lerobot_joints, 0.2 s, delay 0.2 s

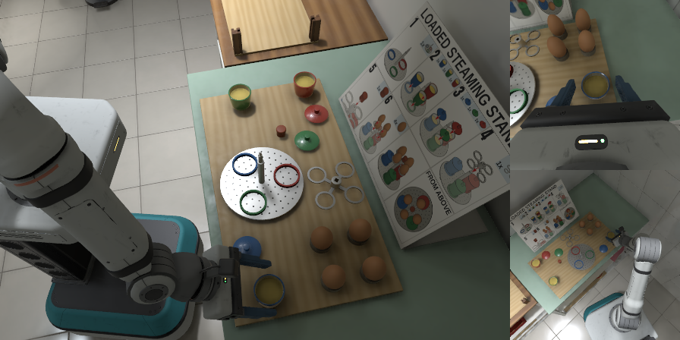R joints 36 33 128 117 37 24, 556 -207 71, 74 13 -66, 17 -99 0, 76. Torso joints 488. Camera 581 -386 770, -8 52 -85, 100 9 -4
{"j1.pos": 35.6, "j2.pos": 32.6, "j3.pos": 127.9, "j4.pos": 117.1, "j5.pos": 37.2, "j6.pos": 23.6, "grip.pos": 69, "t1.pos": 488.5}

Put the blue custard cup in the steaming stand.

{"j1.pos": 34.8, "j2.pos": 35.9, "j3.pos": 126.7, "j4.pos": 120.5, "j5.pos": 38.0, "j6.pos": 20.2, "grip.pos": 69, "t1.pos": 488.6}
